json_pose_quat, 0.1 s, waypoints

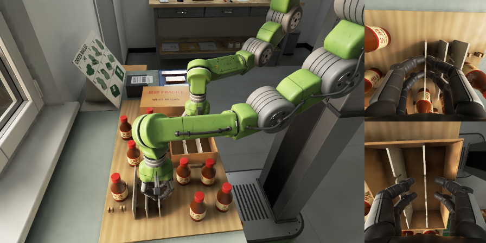R 395 -5 853, -1 1 -100, -100 2 1, 38, tips 18 -27 146, 18 27 146, -18 27 146, -18 -27 146. L 557 267 853, 0 0 -100, 100 -1 0, 0, tips 18 8 147, 18 -7 147, -18 -7 147, -18 8 147. Base. Camera 538 655 1454, -10 -76 -64, -99 12 1
{"right": {"position": [0.395, -0.005, 0.853], "rotation": [0.002, 0.701, -0.713, -0.009], "gripper": 0.038, "thumb": [0.018, -0.027, 0.146], "index": [0.018, 0.027, 0.146], "middle": [-0.018, 0.027, 0.146], "ring": [-0.018, -0.027, 0.146]}, "left": {"position": [0.557, 0.267, 0.853], "rotation": [0.001, -0.710, -0.704, 0.001], "gripper": 0.000, "thumb": [0.018, 0.008, 0.147], "index": [0.018, -0.007, 0.147], "middle": [-0.018, -0.007, 0.147], "ring": [-0.018, 0.008, 0.147]}, "base": [0.000, 0.000, 0.000]}

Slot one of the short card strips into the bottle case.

{"right": {"position": [0.395, -0.005, 0.868], "rotation": [0.001, 0.701, -0.713, -0.007]}, "left": {"position": [0.557, 0.267, 0.873], "rotation": [0.008, -0.710, -0.704, 0.003], "thumb": [0.018, -0.007, 0.140], "index": [0.018, 0.014, 0.136], "middle": [-0.018, 0.010, 0.137], "ring": [-0.018, -0.011, 0.137]}, "base": [0.001, -0.001, 0.000]}
